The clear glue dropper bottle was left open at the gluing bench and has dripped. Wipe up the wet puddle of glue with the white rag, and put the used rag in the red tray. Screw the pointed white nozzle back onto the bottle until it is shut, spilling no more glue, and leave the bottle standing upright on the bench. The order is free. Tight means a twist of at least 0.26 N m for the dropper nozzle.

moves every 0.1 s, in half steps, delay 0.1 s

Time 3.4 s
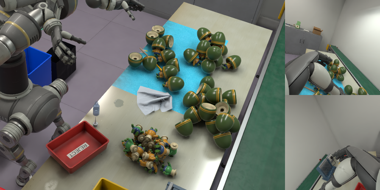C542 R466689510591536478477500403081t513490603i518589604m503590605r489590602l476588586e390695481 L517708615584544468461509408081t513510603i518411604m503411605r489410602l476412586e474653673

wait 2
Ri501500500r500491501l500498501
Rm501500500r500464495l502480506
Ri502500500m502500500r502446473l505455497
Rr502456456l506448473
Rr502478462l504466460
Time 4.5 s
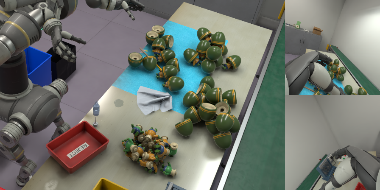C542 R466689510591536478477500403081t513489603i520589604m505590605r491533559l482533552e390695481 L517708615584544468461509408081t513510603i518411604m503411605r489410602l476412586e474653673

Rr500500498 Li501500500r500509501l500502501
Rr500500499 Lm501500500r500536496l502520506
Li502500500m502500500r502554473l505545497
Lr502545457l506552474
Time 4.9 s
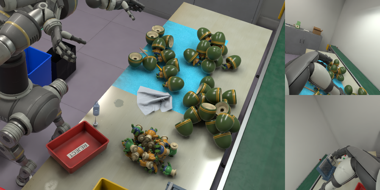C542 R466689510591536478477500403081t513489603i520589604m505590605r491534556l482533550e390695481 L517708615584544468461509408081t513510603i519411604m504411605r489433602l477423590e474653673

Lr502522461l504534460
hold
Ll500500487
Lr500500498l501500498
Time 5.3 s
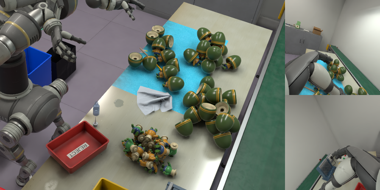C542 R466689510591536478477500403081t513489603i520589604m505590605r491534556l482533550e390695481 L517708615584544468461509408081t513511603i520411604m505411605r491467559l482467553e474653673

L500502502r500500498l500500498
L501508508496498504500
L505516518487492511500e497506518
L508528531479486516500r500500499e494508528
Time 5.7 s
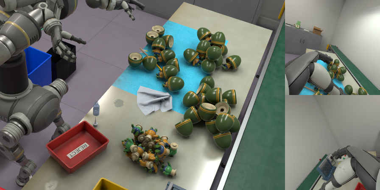C542 R466689510591536478477500403081t513489603i520589604m505590605r491534556l482533550e390695481 L518709616584545468462506408081t513511603i520411604m505411605r491467557l482467551e474653675

L505542540470482524500r500499499e493512540
L502556546460476529500e494518554
L496566552449470534500e491528564
L488578549441464542500e489536571
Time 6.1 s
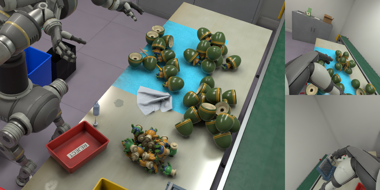C542 R466689510591536478477500403081t513489603i520589604m505590605r491534556l482533550e389695481 L518717623580551469474482405081t513511603i520411604m505411605r491467556l482467551e473656682

L477586542430456547500e486546577
L464588529420448550500e486556581
L453588510411440555500e484566583
L447582490407432561500e486578579
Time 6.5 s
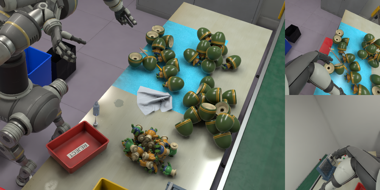C542 R466689510591536478477500403081t513489603i520589604m505590605r491534556l482533550e389695481 L512738632571560463524430432081t513511603i520411604m505411605r491466556l482467551e469669702

L442568467402426569500e486592577
L442550447400420575500e487602571
L447528432399416583500e487610561
L458508421403416591500e492622552
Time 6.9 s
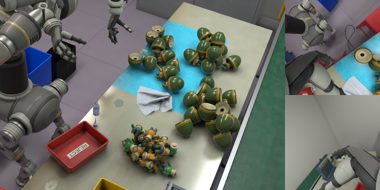C542 R466689510591536478477500403081t513489603i520589604m505590605r491534556l482533550e389695481 L499751624561566455578439517081t513511603i520411604m505411605r491466556l482467551e467690717

L472490416406418599500e497632536
L488478419410422607500e502634522
L502472426417428614500e504634506
L513476435425436619500e509630491
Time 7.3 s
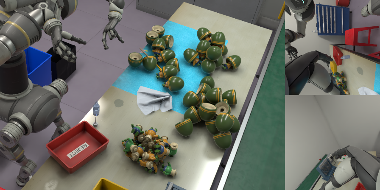C542 R466689510591536478477500403081t513489603i520589604m505590605r491534556l482533550e390695481 L494748606539569440558532575081t513511603i520411604m505411605r491466556l482467551e467717722

L521486437433444619500
L523498442443452618500
L518512443451460617500
L514526443459468611500
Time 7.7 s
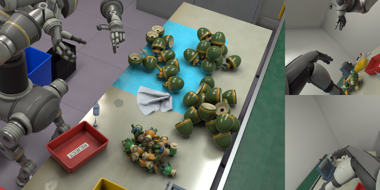C542 R466689510591536478477500403081t513489603i520589604m505590605r491534556l482533550e390695481 L497746593508558419474580554081t513511603i520411604m505411605r491466556l482467551e470741716

L504536444470474602500
L492542445479482593500e518572445
L482542446484486583500e518558447
L478542450490490571500e516548451
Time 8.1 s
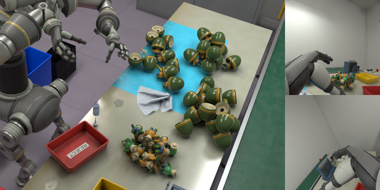C542 R466689510591536478477500403081t513489603i520589604m505590605r491534556l482533550e390695481 L496753580486538408417546531081t513511603i520411604m505411605r491466556l482467551e474757704

L473536458495494560500e513538455
L475532466498496548500e511528463
L478524472501498536500e508520471
L483516483502498524500e506512480
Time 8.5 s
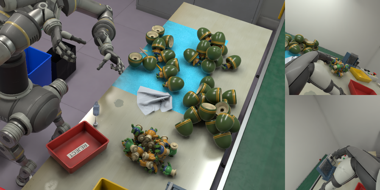C542 R466689510591536478477500403081t513489603i520589604m505590605r491534556l482533550e390695481 L490760572477527407404508526081t513511603i520411604m505411605r491466556l482467551e476764696

L491508491501500512500e505506490
Le502502498
hold
hold
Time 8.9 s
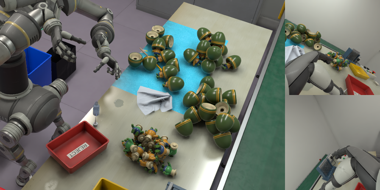C542 R467689510591536478477500403081t513489603i520589604m505590605r491534556l482533550e390695481 L488762570475526407403500526081t513511603i520411604m505411605r491466556l482467551e476765694

hold
R532520498498492506500t500503501i500495501m500497500 L500506500t500497501i500505501m500503500
R569542495493482510500t500506501i500491501m500494500 L500512498t500494501i500509501m500506500
R605568494489470517500t500509501i500489501m500491500 L498520496t500491501i500511501m500509500
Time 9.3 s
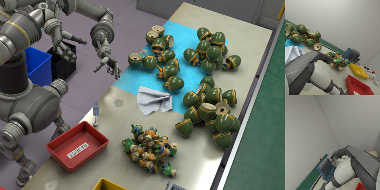C542 R471692510591538481481498402081t513491604i520586605m505588605r491534556l482533550e392697480 L488762570475526407403500526081t513509604i520414605m505412605r491466556l482467551e476766694

R627584492486462521500t500510500i500489500m500489500 L498522494t500490500i500511500m500511500
R631592494482456523500t500511500i500489500m500489500e532534498 L498524496t500489500i500511500m500511500
R621596497480454525500t500511500i500489500m500489500e530528500 L498526496t500489500i500504500m500511500
R600594502480454525500t500511500i500489500m500489500e528528502 L496524496t500495500i500504500m500505500
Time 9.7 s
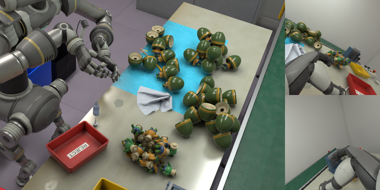C542 R496710509586551501510486401058t513503604i520572605m505575605r491534556l482533550e399704480 L488767569475526407403500526058t513497604i520428605m505425605r491466556l482467551e473769694

R582596506480454527500t500511500i500496500m500489500e526526502 L496526496i500501500m500501500
R559598511478454526500t500504500i500496500m500495500e518522501 L498526496t500488499i500507499m500505499r500500499l500500499
R537598515476452528500t500503500m500496500e510518501 L498526494t500499500i500501500m500502500
R510598521476450530500t500499500i500499500m500499500e498514498 L498524494t500493500i500504500m500504500
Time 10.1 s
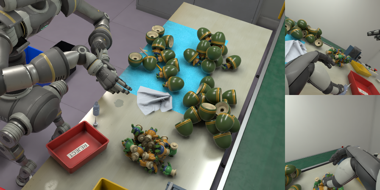C542 R512731511571568518545477413039t513513604i520564606m505565605r491534556l482533550e403709480 L487773568475526407403500526044t513488604i520432605m505430605r492466556l482467550e471772693

R486598525473450532500t500512498i500494499m500493498r500500498l501500499e492510497 L496524496t500504500i500498500m500499500
R463602531473450534500t500501500i500499500m500499500r500500499e486506497 L498526496500498500500m500499500
R445600536471448536500t500503500i500498500m500498500 L498524496
R425602542471448538500t500497501i500502500m500502501 L496524496
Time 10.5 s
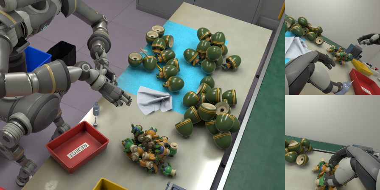C542 R507753517543587525578478441030t513518604i520561605m505561605r491534555l482533550e401710480 L487778567475526407403500525046t513490604i520431605m505431605r492466555l482467550e468775692

R414602544471448538500l500500501 L498524496i500499500
R417590540475454534500 L498522496
R427570535480462529500i500501500m500501500e498496500 L498518496
R446550526484474521500 L498512498
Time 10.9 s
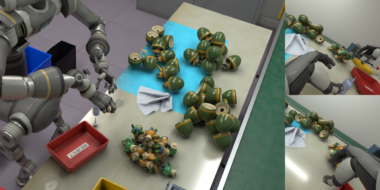C542 R491772525514597517596491472033t513516605i520562605m505562605r492534555l482533550e398712479 L487782566476526407403500525048t513491604i520431605m505430605r492466555l482467550e465777691

R467532515491484513500 L500506498
R483516507495492508500
L500502500
hold
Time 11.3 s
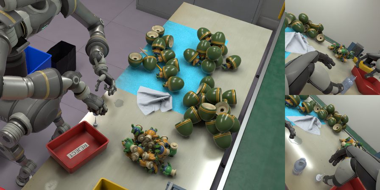C542 R482779528501599510599500486034t513516605i520562605m505563605r491534555l482533550e399711479 L486784566476526407403500525048t513491604i520430605m505430605r492466555l482467550e465778690

hold
R500512498t500502500i500499500m500498500
R500524498500498500500t500505499
R500538498500496500500t501515497i499494499m500494498r500500499l500500498
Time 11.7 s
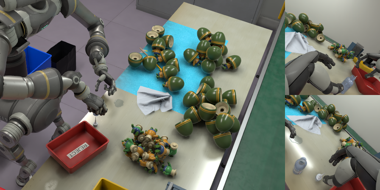C542 R482781528501599510599500486033t513517605i520562605m505562605r491534555l482533550e399712479 L486784566476526407403500525048t513491604i520430605m505430605r492466555l482467550e464778690

R502546498500494500500t500501500i500498500m500499500r500500501l500500499
R500552498500494500500l501500500
R500550500500494500500r500500501l500500501
R500544502e512518503
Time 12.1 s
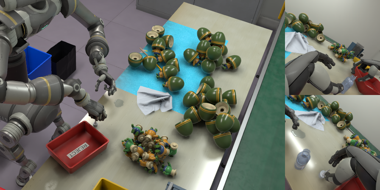C542 R482791528500599510600501490026t513521604i520559605m505560605r492534556l482533550e401718479 L486784566476526407403500525048t513491604i520430605m505430605r492466555l482467550e465778690

R500536504e512514503
R500524504
R500516502
hold
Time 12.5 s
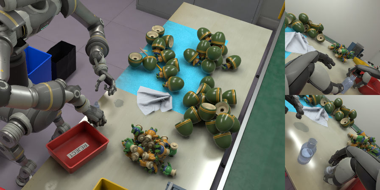C542 R482797528500599510600501491029t513519605i520560605m505560605r492534556l482533550e403720480 L486784566476526407403500525048t513491604i520430605m505430605r492466555l482467550e465778690

hold
R500500500
hold
Rt500503500i500499500m500498500
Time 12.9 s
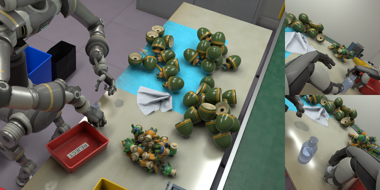C542 R482798528500599510600500491029t513519605i520560605m505560605r492534556l482533550e403720480 L486784566476526407403500525048t513491604i520430605m505430605r492466555l482467550e464778690

Rt500506500i500496500m500495500
hold
Rt500505500i500496500m500495500
Rt500504500i500496500m500495500
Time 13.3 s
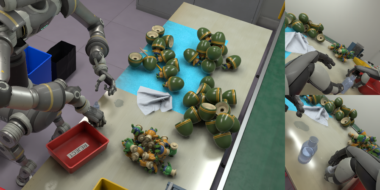C542 R482798528500599510600500491020t513524605i520556605m505556605r492534556l482533550e403720480 L486784566476526407403500525048t513491604i520430605m505430605r492466555l482467550e464778690

Rt500504500i500496500m500495500
Rt500500499i500496500m500500499
Rt500500499i500496500m500501499
Ri500495500
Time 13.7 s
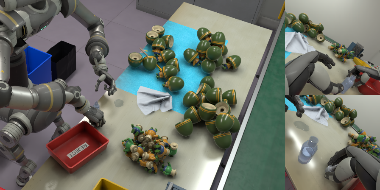C542 R482798528500599510600500491016t513525605i520552605m505554605r492534556l482533550e403720480 L486784566476526407403500525048t513491604i520430605m505430605r492466555l482467550e464778690

Rt500505499i500499500m500498500
Rt501515496i499495498m500493498r500500498l501501498
hold
Rt502514495i499494497m500493497r500500497
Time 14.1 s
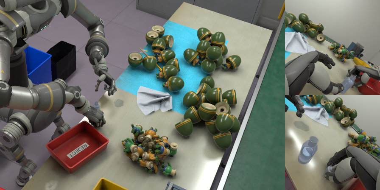C542 R482798528500599510600500491013t513527604i520550605m505554605r492534555l482533549e403720480 L486784566476526407403500525048t513491604i520430605m505430605r492466555l482467550e464778690

Rt502516494i499493497m499491496l500500498
Rt502518493i498491497m499490496r500500498
Ri498492497r500500498l500500498
Rt501517494r500500498l500500498
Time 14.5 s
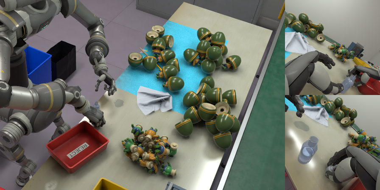C542 R482798528500599510600500491011t513528604i520550605m505554605r492534553l482533547e403720480 L486784566476526407403500525048t513491604i520430605m505430605r492466555l482467550e464778690

Rr500500498
hold
Rr500500498l500501498
hold
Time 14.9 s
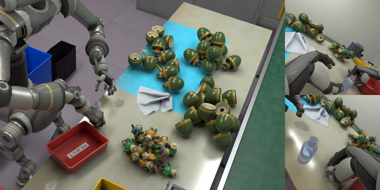C542 R482798528500599510600500491011t513528604i519549604m504553605r492533550l482534545e403720480 L486784566476526407403500525048t513491604i520430605m505430605r492466555l482467550e464778690

hold
R500486500r500501499l500501499 Lt500497500i500503500m500503500
R500470502500498500500 L500500498t500489499i500505500m500505499
R500450502500488498500 L497504490t500498500i500501500m500501500e505504490
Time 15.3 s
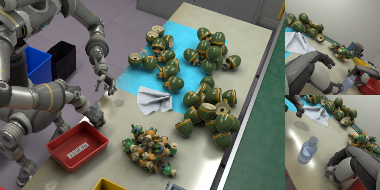C542 R482796528500599510600500491011t513528604i519549604m504553605r492534549l482535543e402719480 L486784566476526407403500525046t513490604i520432605m505432605r492466555l482467550e465778690

R500440502500476500500 L494510477t500495500i500503500m500502500e504512478
R502434502500464500500t500517493m500490495r500501499 L493516463t500504501i500499500m500499501e499522464
R502436506500456500500e486456499 L490520453e496528454
R502448520500454500500e498470502 L488522449i500499500
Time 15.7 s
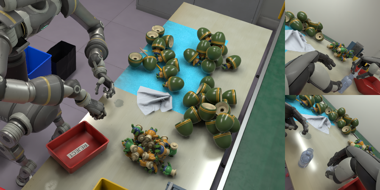C542 R482783529499599510599500512011t513528604i519549604m504553605r492535548l481535543e399709479 L485787560476526407403500525040t513486604i520434605m505433605r492466555l482467550e464782683

R505464539500454500500e521474508 L488520449t500501500
R508484547500460500500 L489516455
R507500543500466500500 L491510463
R504506530500476500500 L494508473
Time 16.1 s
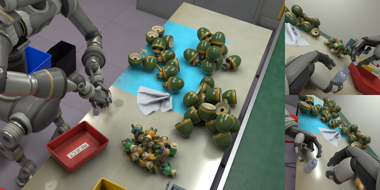C542 R483777537496599509591500541011t513528603i519549604m504554605r492535547l481535543e405705481 L482790550476526407403500525042t513488605i520433605m505433605r492466555l482467550e463787674

R502504520500486500500 L497506484
R501502512500494500500
L498500498
hold
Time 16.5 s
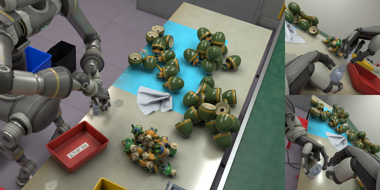C542 R484778541495599509587500550011t513528603i519549604m504554605r492535547l481535543e407706482 L482791547476526407403500525042t513488605i520433605m505433605r492466555l482467550e462788671

hold
L498500502t500498500i500501500m500502500
L496502502t500495500i500505500m500506500
Lt500491500i500508500m500509500
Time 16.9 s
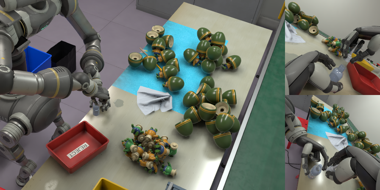C542 R484778541495599509587500550011t513528603i519549604m504554605r492535547l481535543e407706482 L481791547476526407403500525041t513487605i520434605m505434605r492466555l482467550e462788672

Lt500489500i500511500m500511500
Lt500495500i500510500m500506500
Rt500516494m500489495r500501499 Lt500501500i500504500
Lt500492498m500504498
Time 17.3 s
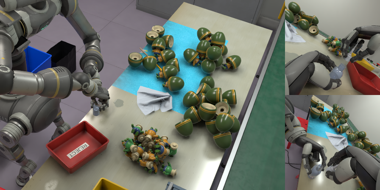C542 R484778541495599509587500550011t513528603i519549604m504554605r492535547l481535543e407706482 L481792547476526407403500525025t513481605i520444606m505443606r492466555l482467550e462788672

Lt502478493i499506498m500509496r500499498l501500499
Lt504466487i498512496m499514494r500500497l501500498
Lt504466485i498515494m499516493
L500502500i498516494m499517492r500500498l501500498
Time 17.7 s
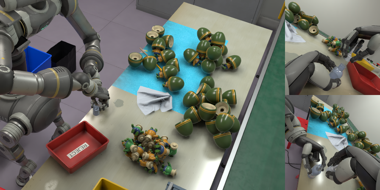C542 R484778541495599509587500550011t512528603i519549604m505553605r492536547l481535543e407706482 L481792547476526407403500525022t513478604i520443605m505443605r492466553l482467548e462788672

L500506500t504467485i498517494m500518492r500500498l501500498
L500510500r500500498
L500510500r500500498l500500498
L500510500
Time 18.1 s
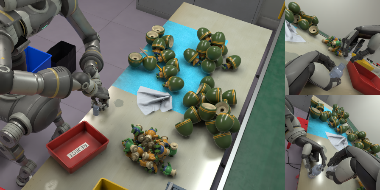C542 R483778541495599509587500550011t512528603i519549604m505553605r492536547l481535543e407706482 L481792547475526406403500525022t514478604i520443605m507444605r492466551l483467546e461789672

Lt502466485r500500498l500500498
hold
hold
R493500512500498496500
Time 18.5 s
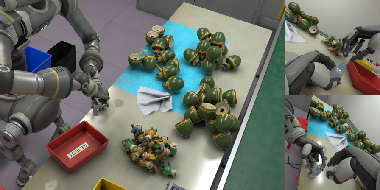C542 R483778541495599509587500550011t512528603i519549604m505553605r492536547l481535543e407706482 L481792547475525406403501526022t515478604i520443605m507444605r492467549l482467544e461789672

R484502523499500492500
R482504525499500490500 Li498518494r500499499l500499499
R486504521499500492500
R491506511500500496500
